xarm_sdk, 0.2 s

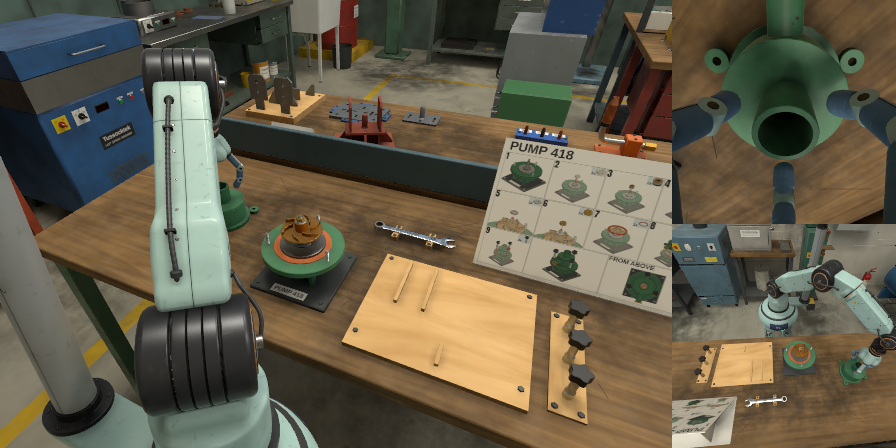R 471 414 94, 0 0 -100, 95 31 0, 70, tips 0 -43 147, 37 21 147, -37 21 146. Base. Camera -199 -261 653, 71 35 -61, 43 -90 -2
arm.set_servo_cartesian([470.7, 413.5, 94.5, 179.8, 0.0, 107.9])
arm.set_gripper_position(417)
arm.move_thumb(0.0, -43.0, 146.7)
arm.move_index(37.1, 21.2, 147.0)
arm.move_middle(-37.2, 21.3, 146.5)
base.move(0.0, 0.0, 0.0)

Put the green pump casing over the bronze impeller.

arm.set_servo_cartesian([470.7, 413.6, 84.5, 179.7, -0.1, 107.9])
arm.move_thumb(0.0, -42.8, 146.7)
arm.move_index(37.0, 21.9, 147.1)
arm.move_middle(-37.4, 20.7, 146.7)
